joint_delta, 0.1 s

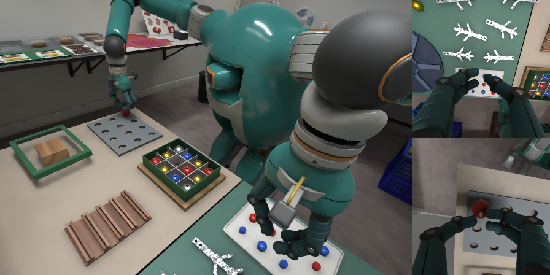R joints 110 88 -108 127 86 -60 -53, 390 -296 44, 0 0 -100, -41 91 0, 12, tips 0 -15 129, 12 14 131, -12 14 131. L joints 122 110 -97 112 -75 86 -53, 403 441 208, 0 0 -100, 21 -98 0, 7, tips 0 13 146, 12 -12 147, -12 -12 146. Torso joints 417. Base. Camera 601 502 478, -52 -63 -58, -81 58 10

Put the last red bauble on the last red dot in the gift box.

R497499499499497502501495t500505500i500495500m500495500 L500500500500500500500499t500500500i500500500m500500500 B500500500
